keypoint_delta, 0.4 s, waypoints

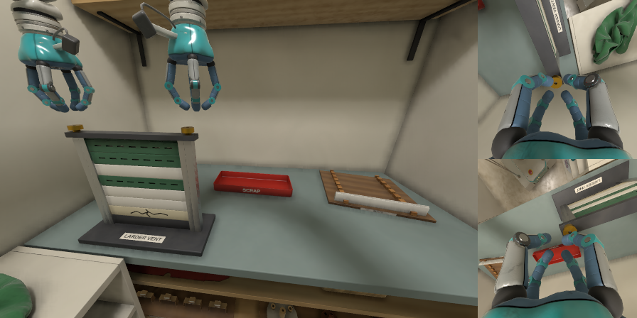R -88 14 343, -1 100 -1, -29 1 96, 26, tips 0 -22 122, 18 0 121, 0 18 121, -18 0 121. L -376 18 372, 0 100 0, 35 0 -94, 26, tips 0 22 122, 17 0 121, 0 -17 121, -17 0 121. Base. Head -12 21. Camera 366, 0 36 93, 100 0 0

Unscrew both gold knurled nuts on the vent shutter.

R478504510477500491522499514t500497501i507500502m500507502r493500502 L479508508498500489501500512t500504501i507500502m500493502r493500502 B500500500
